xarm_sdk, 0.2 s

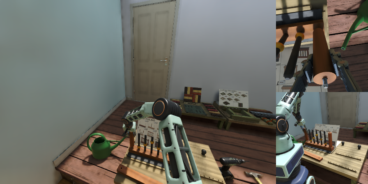R 676 106 408, 36 -11 -93, 28 96 0, 39. Base. Camera 13 125 1066, 93 -11 -34, -12 -99 0
arm.set_servo_cartesian([675.5, 105.6, 408.5, -180.0, 22.2, 163.8])
arm.set_gripper_position(241)
base.move(0.0, 0.0, 0.0)

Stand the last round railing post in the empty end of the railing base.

arm.set_servo_cartesian([675.5, 105.6, 390.5, -180.1, 22.3, 163.8])
arm.set_gripper_position(1)
base.move(-0.1, 0.0, 0.0)
